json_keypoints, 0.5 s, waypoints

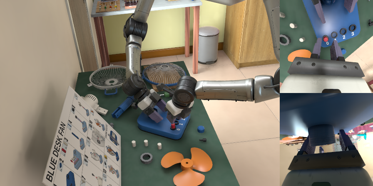R 301 8 55, -35 62 -71, -87 -49 0, 70. L 313 104 99, 0 -38 -93, -100 1 0, 29. Base. Camera 898 770 812, -45 -70 -55, -80 59 -9
{"right": {"points": [343.1, -66.3, 139.4, 340.2, 29.7, 54.7, 262.2, -14.4, 54.7]}, "left": {"points": [313.6, 149.2, 210.6, 288.8, 104.1, 99.5, 337.5, 103.5, 99.5]}, "base": [0.0, 0.0, 0.000]}

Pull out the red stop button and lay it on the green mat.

{"right": {"points": [342.4, -65.0, 132.9, 339.7, 30.6, 47.7, 261.6, -13.5, 47.8]}, "left": {"points": [313.8, 141.8, 187.6, 289.0, 96.4, 76.6, 337.7, 96.0, 76.6]}, "base": [0.1, 0.1, 0.000]}
